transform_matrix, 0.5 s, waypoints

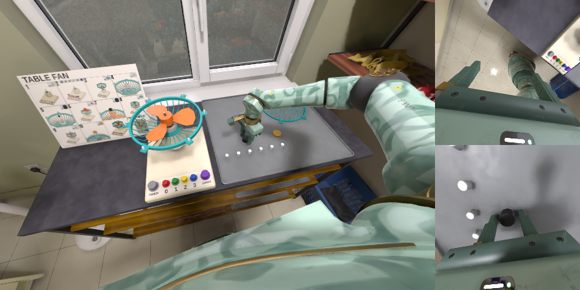R 498 -280 22, 1 0 -100, 99 16 1, 46. L 305 417 386, 0 -1 -100, 28 -96 0, 110. Base. Head -18 55. Camera 145 -23 556, 55 -18 -82, -32 -95 0
right matrix: -0.162 0.987 0.006 0.498 0.987 0.162 0.004 -0.280 0.003 0.006 -1.000 0.022; gripper: 0.046
left matrix: 0.959 0.284 -0.004 0.305 0.284 -0.959 -0.005 0.417 -0.005 0.004 -1.000 0.386; gripper: 0.110
base: 0.000 0.000 0.000
head: -0.320 0.956

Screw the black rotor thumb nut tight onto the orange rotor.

right matrix: -0.163 0.987 0.006 0.498 0.987 0.163 0.004 -0.279 0.003 0.007 -1.000 0.031; gripper: 0.000
